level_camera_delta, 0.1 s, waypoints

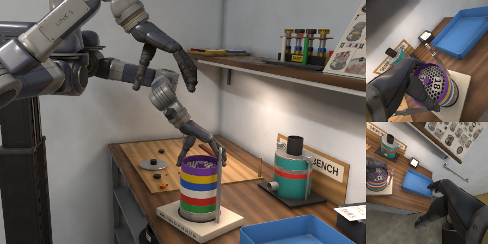R -40 115 807, 0 100 0, 100 0 9, 96, tips 15 -12 123, 21 106 124, 4 106 125, -13 107 122, -28 104 102. L 63 393 1073, 4 100 -8, -100 4 1, 96, tips 14 22 119, 21 -115 120, 3 -113 123, -13 -110 121, -28 -101 104. Base. Camera 589, 0 24 97, 100 -2 0

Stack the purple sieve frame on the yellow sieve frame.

R500500500500500500500t500500500 L500487500500500499500t499504498i500495497m500496497r500496497l500497498 B500500500
